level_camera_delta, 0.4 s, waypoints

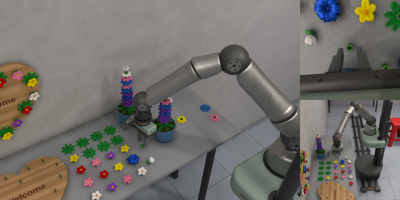R -19 1014 887, 0 100 0, -69 0 72, 26. Camera 1050, 1 66 75, 100 -1 0

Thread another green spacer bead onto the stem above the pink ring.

R499521499501500499500
